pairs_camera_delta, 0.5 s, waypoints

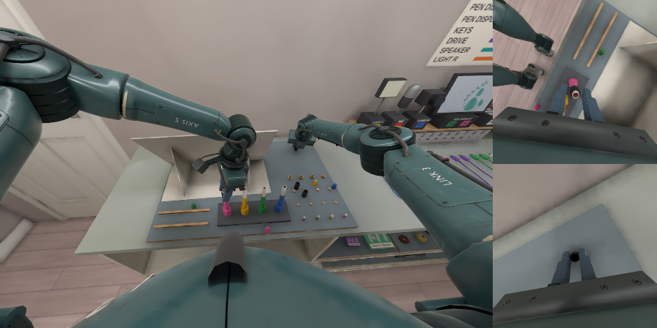R 249 -90 809, 9 26 96, 98 14 -13, 17. L -64 85 488, -24 74 63, -32 -68 66, 29. Base. Head -4 46. Camera 556, 0 -70 -71

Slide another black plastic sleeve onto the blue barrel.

R: position x=+0 y=-10 z=-13 rotation rx=-0.4 ry=+0.4 rz=+0.2 grip=-17 | L: position x=-7 y=-10 z=-10 rotation rx=-0.5 ry=+2.8 rz=+2.2 grip=+1 | base forward=+0 left=+0 turn_left=+0.0 | head pan=+0.1 tilt=+0.0
